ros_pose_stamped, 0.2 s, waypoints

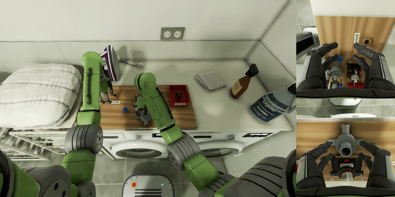R 478 11 87, 0 -1 -100, -2 100 -1, 71, tips 18 -44 147, 18 43 147, -18 44 147, -18 -43 147. L 537 231 148, 0 0 -100, 100 1 0, 38, tips 18 27 146, 18 -27 147, -18 -27 147, -18 27 147. Base. Head 0 54. Camera 107 1 743, 58 0 -81, 0 -100 0
right_pose: {position: {x: 0.4783, y: 0.0109, z: 0.0871}, orientation: {x: 0.011, y: -1.000, z: 0.004, w: 0.002}}
right_gripper: {position: 0.0710}
right_thumb: {thumb_x: 0.0184, thumb_y: -0.0437, thumb_z: 0.1465}
right_index: {index_x: 0.0184, index_y: 0.0433, index_z: 0.1468}
right_middle: {middle_x: -0.0184, middle_y: 0.0440, middle_z: 0.1469}
right_ring: {ring_x: -0.0184, ring_y: -0.0433, ring_z: 0.1468}
left_pose: {position: {x: 0.5374, y: 0.2313, z: 0.1476}, orientation: {x: -0.705, y: -0.709, z: 0.000, w: 0.002}}
left_gripper: {position: 0.0380}
left_thumb: {thumb_x: 0.0184, thumb_y: 0.0269, thumb_z: 0.1463}
left_index: {index_x: 0.0184, index_y: -0.0272, index_z: 0.1465}
left_middle: {middle_x: -0.0184, middle_y: -0.0267, middle_z: 0.1466}
left_ring: {ring_x: -0.0184, ring_y: 0.0269, ring_z: 0.1466}
base: {forward: 0.0000, left: 0.0000, turn_left: 0.000}
head: {pan: -0.001, tilt: 0.950}

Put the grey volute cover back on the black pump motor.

right_pose: {position: {x: 0.4794, y: 0.0107, z: 0.0637}, orientation: {x: 0.011, y: -1.000, z: 0.003, w: 0.000}}
right_gripper: {position: 0.0646}
right_thumb: {thumb_x: 0.0184, thumb_y: -0.0397, thumb_z: 0.1465}
right_index: {index_x: 0.0184, index_y: 0.0388, index_z: 0.1468}
right_middle: {middle_x: -0.0184, middle_y: 0.0400, middle_z: 0.1469}
right_ring: {ring_x: -0.0184, ring_y: -0.0388, ring_z: 0.1469}
left_pose: {position: {x: 0.5374, y: 0.2315, z: 0.1476}, orientation: {x: -0.705, y: -0.709, z: 0.000, w: 0.002}}
left_thumb: {thumb_x: 0.0184, thumb_y: 0.0265, thumb_z: 0.1463}
left_index: {index_x: 0.0184, index_y: -0.0268, index_z: 0.1465}
left_middle: {middle_x: -0.0184, middle_y: -0.0263, middle_z: 0.1465}
left_ring: {ring_x: -0.0184, ring_y: 0.0265, ring_z: 0.1465}
base: {forward: -0.0001, left: 0.0001, turn_left: 0.000}
